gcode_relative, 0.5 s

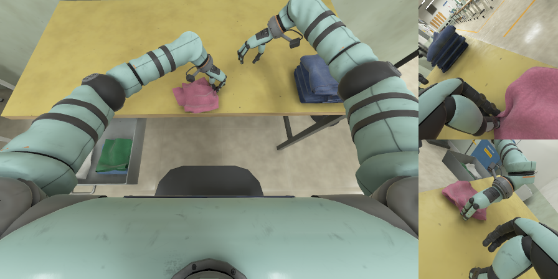R 603 -157 893, 0 7 -100, -3 100 7, 36, tips 12 15 104, 17 64 105, 3 64 105. L 530 -34 814, 0 3 -100, 6 100 3, 0, tips 11 -32 105, 20 -41 105, 3 -41 105. Base. Head 0 63. Camera 128 -1 1322, 32 0 -95, 0 -100 0

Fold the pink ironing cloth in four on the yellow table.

T1 G91 G1 X0.0 Y0.0 Z0.0 A0.0 B0.0 C0.0 S31.5
T1 M100 (thumb) 1.1 6.4 -0.5
T1 M100 (index) 0.0 -4.4 -0.5
T1 M100 (middle) 0.0 -2.2 -0.1
T2 G91 G1 X-0.2 Y0.2 Z10.6
T2 M100 (thumb) 0.5 -2.3 -1.8
T2 M100 (index) -0.3 2.0 -1.0
T2 M100 (middle) 0.0 1.0 -0.3
